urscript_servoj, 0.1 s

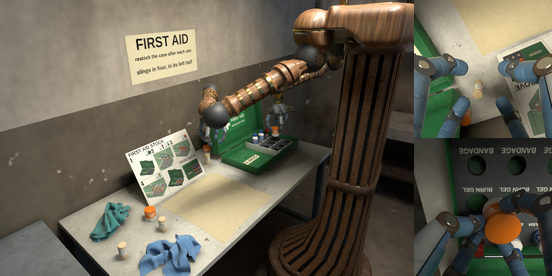R joints 80 72 -123 123 56 -74 15, 450 -354 930, -1 0 -100, 78 62 0, 33, tips 0 -8 177, 45 -1 178, -1 44 178, -10 3 178. L joints 58 66 -99 113 64 -92 -19, 593 238 1029, 0 0 -100, -25 97 0, 66, tips 0 43 179, 43 0 179, 0 -43 179, -42 0 179. Torso joints 529. Base. Camera -279 1429 1678, 56 -73 -40, -81 -59 -5
servoj([1.3939, 1.2616, -2.1522, 2.1477, 0.9788, -1.2956, 0.2612]) # right
rq_move(212) # right
set_thumb([0.000, -0.008, 0.177]) # right
set_index([0.045, -0.001, 0.178]) # right
set_middle([-0.001, 0.044, 0.178]) # right
set_ring([-0.010, 0.003, 0.178]) # right
servoj([1.0139, 1.1460, -1.7218, 1.9740, 1.1207, -1.6025, -0.3319]) # left
rq_move(169) # left
set_thumb([0.000, 0.043, 0.179]) # left
set_index([0.043, 0.000, 0.179]) # left
set_middle([0.000, -0.043, 0.179]) # left
set_ring([-0.042, 0.000, 0.179]) # left
set_torso([0.529])
set_base([0.000, 0.000, 0.0000])

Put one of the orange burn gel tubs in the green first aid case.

servoj([1.3945, 1.2398, -2.1711, 2.0793, 0.9617, -1.2560, 0.2191]) # right
rq_move(231) # right
set_thumb([0.000, 0.003, 0.170]) # right
set_index([0.025, 0.004, 0.171]) # right
set_middle([0.004, 0.024, 0.170]) # right
set_ring([0.010, 0.000, 0.165]) # right
set_thumb([0.000, 0.042, 0.179]) # left
set_index([0.042, 0.000, 0.179]) # left
set_middle([0.000, -0.042, 0.179]) # left
